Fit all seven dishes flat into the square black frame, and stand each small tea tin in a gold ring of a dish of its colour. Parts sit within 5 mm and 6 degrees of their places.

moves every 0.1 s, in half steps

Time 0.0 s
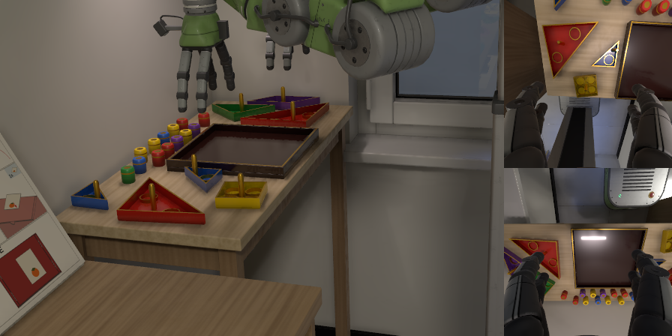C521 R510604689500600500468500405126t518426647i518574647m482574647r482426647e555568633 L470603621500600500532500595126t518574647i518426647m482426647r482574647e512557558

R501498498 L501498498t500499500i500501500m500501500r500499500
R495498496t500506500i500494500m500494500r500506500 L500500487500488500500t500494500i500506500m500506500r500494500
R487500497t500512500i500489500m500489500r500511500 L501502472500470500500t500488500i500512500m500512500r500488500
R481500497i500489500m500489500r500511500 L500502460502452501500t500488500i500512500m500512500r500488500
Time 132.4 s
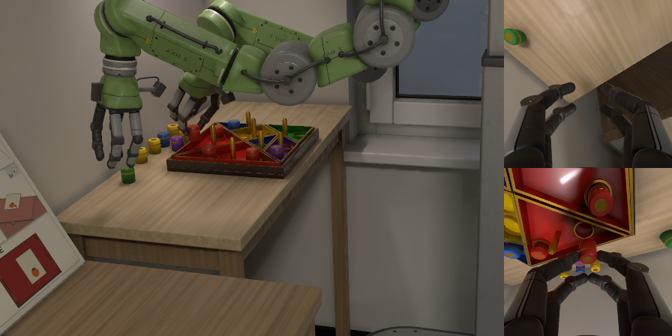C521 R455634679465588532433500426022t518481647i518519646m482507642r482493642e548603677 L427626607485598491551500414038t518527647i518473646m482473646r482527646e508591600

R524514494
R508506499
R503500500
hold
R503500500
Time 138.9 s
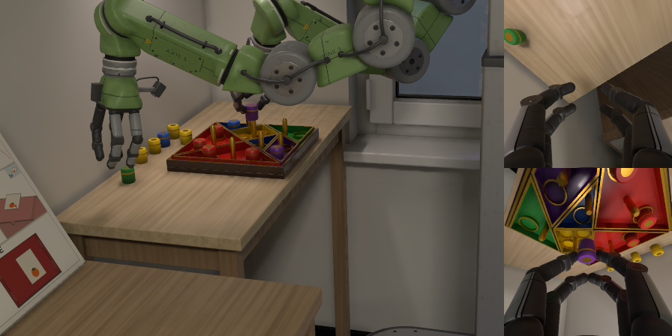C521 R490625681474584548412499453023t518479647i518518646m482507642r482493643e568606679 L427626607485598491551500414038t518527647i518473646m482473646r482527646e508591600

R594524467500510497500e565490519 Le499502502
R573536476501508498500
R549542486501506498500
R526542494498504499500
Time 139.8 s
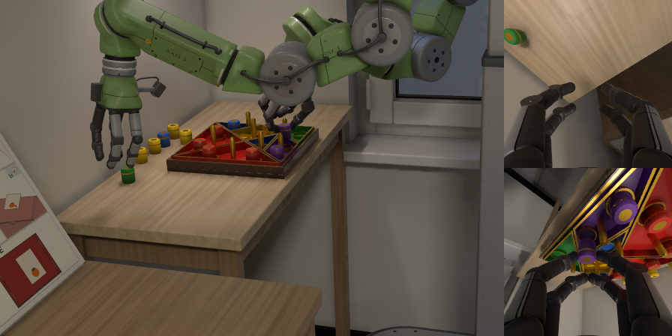C521 R504635676478584550409500458023t518479647i518518646m482507642r482493643e580607683 L427626607485598491551500414038t518527647i518473646m482473646r482527646e508591600

R500514500
R500514500
R500512500
R502512501
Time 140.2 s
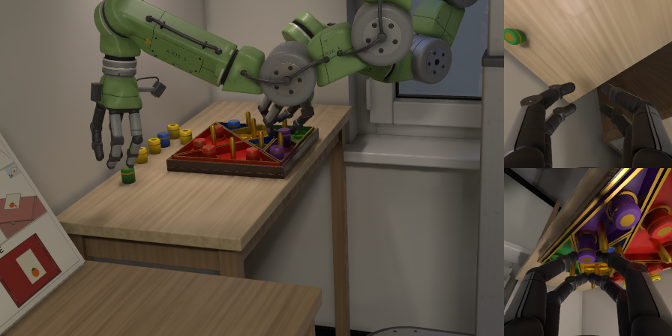C521 R503638676478584550409500459023t518479647i518518646m482507642r482493643e580608683 L427626607485598491551500414038t518527647i518473646m482473646r482527646e508591600

R502512501
R503508500
R503506500
hold
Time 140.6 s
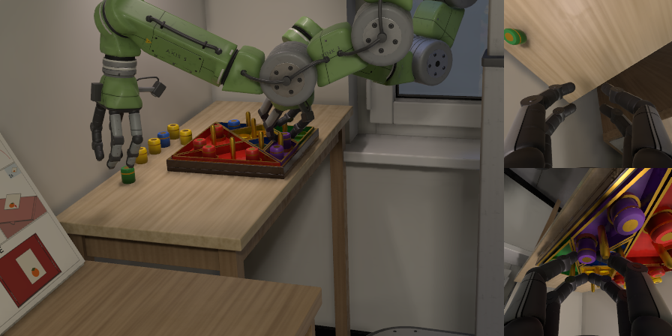C521 R503640676478584550409500459023t518479647i518518646m482507642r482493643e581609684 L427626607485598491551500414038t518527647i518473646m482473646r482527646e508591600

hold
hold
R502500501t500505498i500493498m500499500r500501500
Rt500501500i500499500m500499500r500501500
Rt500499500i500501500m500501500r500499500
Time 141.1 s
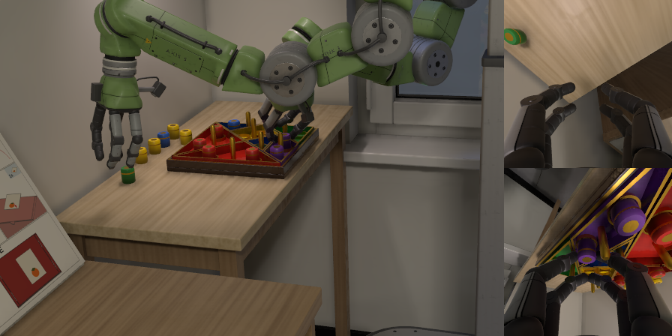C521 R503640676478584550409500458024t518479647i518519647m482507643r482493643e581609684 L427626607485598491551500414038t518527647i518473646m482473646r482527646e508591600

Rt500498500i500501500m500502500r500498500
Rt500497500i500502500m500503500r500497500
Rt500497500i500502500m500503500r500496500
Rt500492500i500507500m500513502r500487502
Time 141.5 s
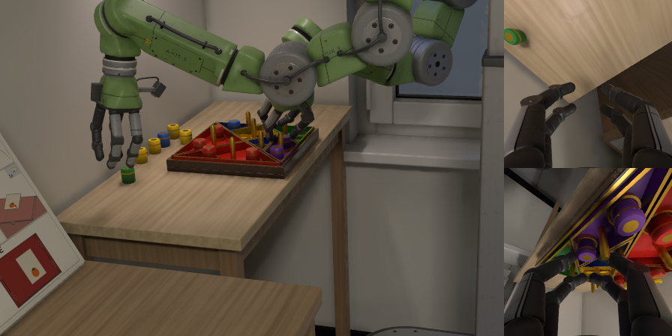C521 R503640676478584550409500458029t518477647i518521647m482509643r482490643e581609684 L427626607485598491551500414038t518527647i518473646m482473646r482527646e508591600

Rt501492500i500506500m500515503r500486503
Rt501497500m500514503r500487503
Rt500502500m500509502r500492502
Rt500503500r500495501 L502498504
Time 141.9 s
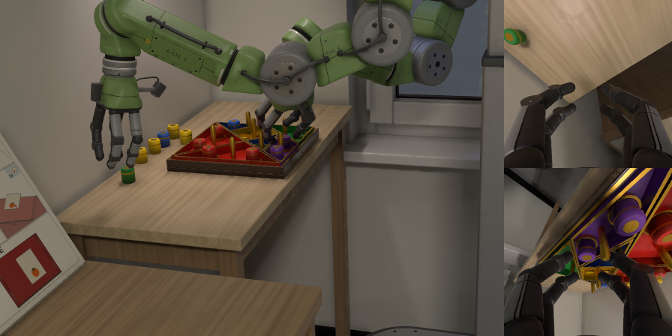C521 R503640676478584550409500458040t519470647i518527647m482523646r482477646e581609684 L427626607485598491551500414038t518527647i518473646m482473646r482527646e508591600

R501490498 L503500524498506499500
R500478503 L506504548500514497500
R496462517497494497500 L508506567500524494500
R488452535495488493500 L509506582500532494500
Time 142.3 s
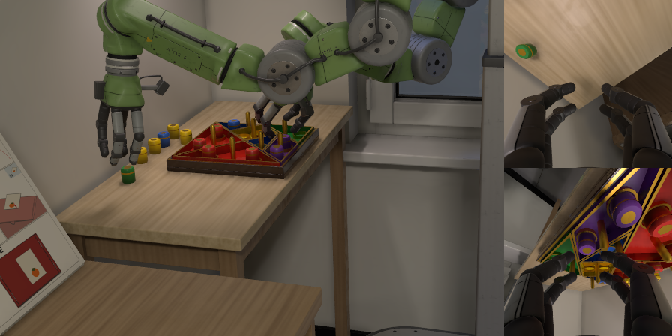C521 R503637677478584549409500458038t518473647i518527647m482526646r482474646e580608684 L427627614486599492545499411038t518527647i518473646m482473646r482527646e507590604

R476458561494482489500 L508506594500542494500
R466470582490478487500 L509508600500550494500
R460480595489472485500 L508508607501556493500
R459488599489466485500 L508508610501558493500
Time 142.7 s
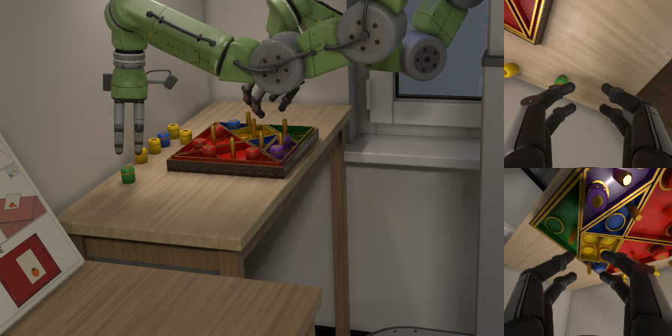C521 R496629693479590539418506442038t518473647i518527647m482526646r482474646e577606684 L429629637489599496508497400038t518527647i518473646m482473646r482527646e505588612

R459492599489464485500 L507508609501560493500
R460492598486464485500 L507510609502560494500
R462490594488464487500 L505512605504554495500
R462490594488464490500 L504516596503548497500
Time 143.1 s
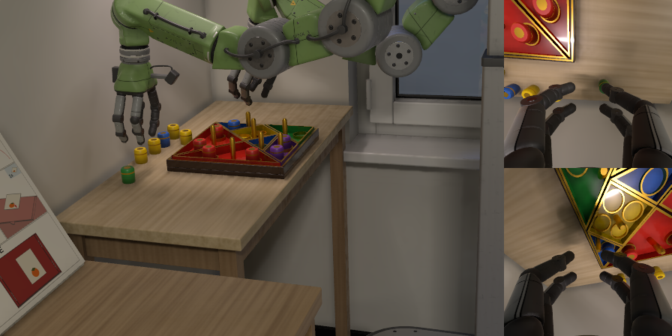C521 R487628714481595524437507422038t518473647i518527647m482526646r482473646e567604688 L430632661494600500466498406038t518527647i518473646m482473646r482527646e500583622

R464490591488466490500 L504524578503538497500
R465490586488470492500 L503532558504528498500
R469490579491474495500 L501538535503520500500
R472492569494478498500 L501536517503514500500
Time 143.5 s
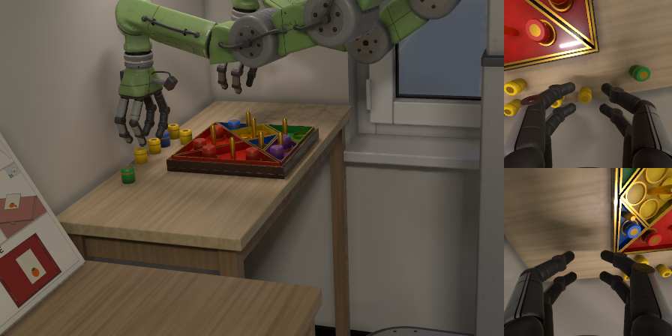C521 R480627733484598510457502410038t518473647i518527647m482526646r482473646e555598698 L431639674496600502445499416038t518527647i518473646m482473646r482527646e497581629

R480492554496484499500 L500522506
R485494539496490499500
R492494522 L501498496502500501500
R499496507502498501500
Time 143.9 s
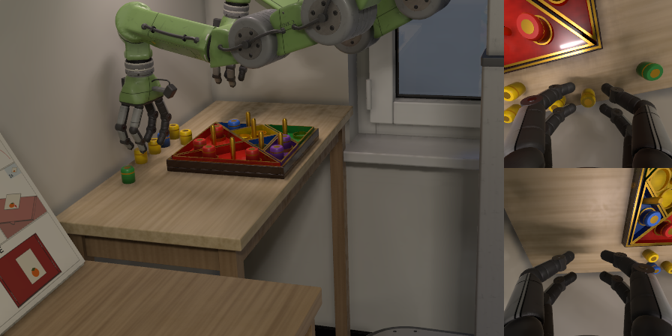C521 R476626742484599505465499406038t518473647i518527647m482526646r482473646e549594705 L431642675496600503442500418038t518527647i518473646m482473646r482527646e497581629

hold
L501498498
hold
hold
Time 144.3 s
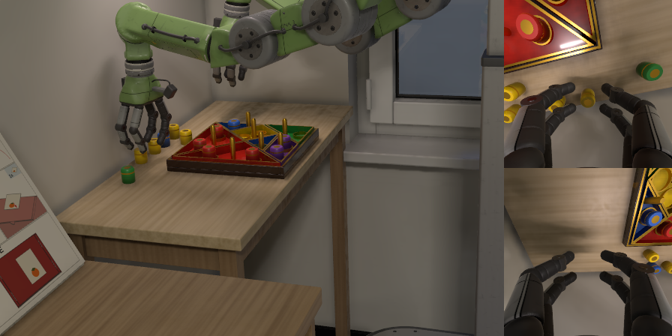C521 R476626742484598506465500406038t518473647i518527647m482526646r482473646e549594705 L431642675496600503442500418038t518527647i518473646m482473646r482527646e497581629

R500500497
L501498496
R501498496
hold
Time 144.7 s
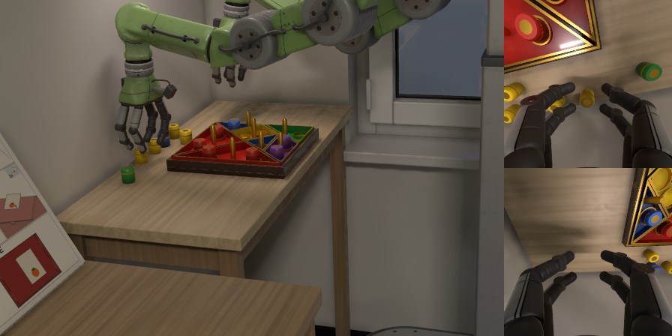C521 R476626742484598506465500406038t518473647i518527647m482526646r482473646e549594704 L431642675496600503442500418038t518527647i518473646m482473646r482527646e497581629

hold
hold
L503510500t500494499i500505500m500505500r500495500
L503522500i500510500m500510500r500490500
L504524498t500495500i500510500r500490500
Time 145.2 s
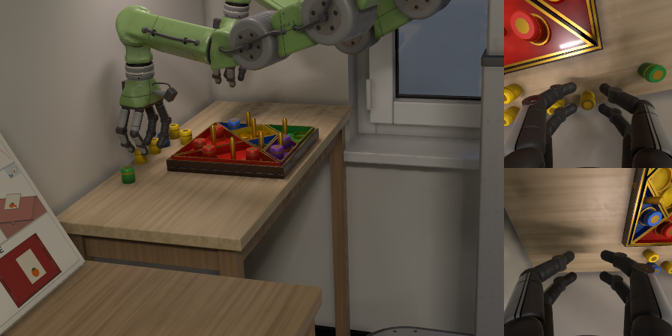C521 R476626742484598506465500406038t518473647i518527647m482526646r482473646e549594704 L431644675496600503442500418030t518523646i518477646m482477646r482523646e497582629

L503518497t500496500i500504500m500504500r500495500
L501510498t500496500i500503500m500499500r500501500
L501508498t501500500i500501500m500501500r500498500
L501502498t500498499i500506498m500507498r500493498
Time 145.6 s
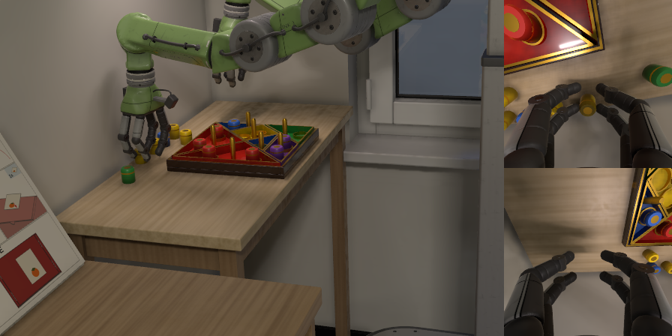C521 R476626742484598506465500406038t518473647i518527647m482526646r482473646e549594704 L431647675496600503442500418020t518519646i518482646m482479647r482521647e497583629

Lt500495498i500510496m500512496r500487496
R501498498 Lt500492497i500512496m500515495r500485495
hold
Lt500497499
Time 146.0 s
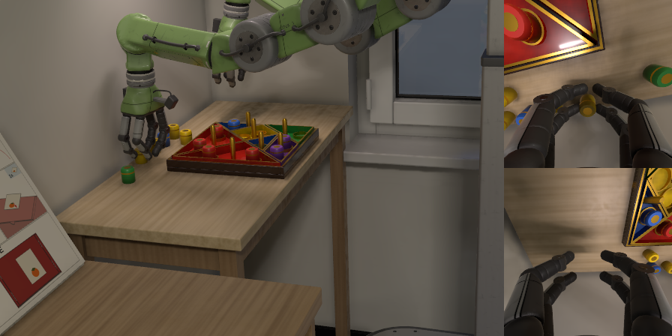C521 R476626742484598506465500406038t518473647i518527647m482526646r482473646e549594704 L431647675496600503442500418003t519513644i518493643m482481646r482519647e497583629

L501494498
L501480498
L503464497500502500500
L510446498500514500500
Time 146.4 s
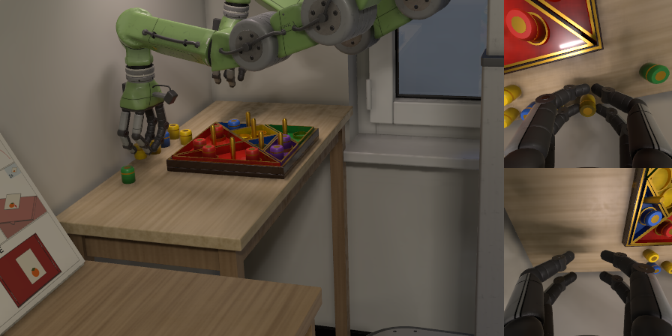C521 R476626742484598506465500406038t518473647i518527647m482526646r482473646e549594704 L431643675496600503442500419001t518512644i518495642m482481646r482519647e497582629

L520436499499528502500
L538438501500542500500i500499500
L556450506500552500500
L567464508500560500500
